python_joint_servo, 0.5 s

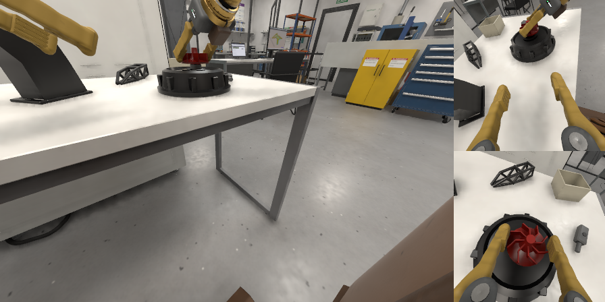R joints -58 121 -124 118 47 51 77, 570 -277 837, 80 4 -59, 5 -100 0, 70. L joints 118 32 63 117 59 18 54, 473 -37 853, 40 -75 -53, -88 -47 0, 76. Torso joints 175. Camera 155 -56 838, 66 -52 -54, -62 -78 1
right.servo_j([-1.014, 2.116, -2.168, 2.068, 0.816, 0.889, 1.339])
right.gripper.move(0.070)
left.servo_j([2.060, 0.557, 1.094, 2.049, 1.025, 0.313, 0.935])
left.gripper.move(0.076)
torso.move(0.175)

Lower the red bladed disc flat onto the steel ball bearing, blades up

right.servo_j([-1.023, 2.117, -2.169, 2.066, 0.803, 0.885, 1.348])
right.gripper.move(0.100)
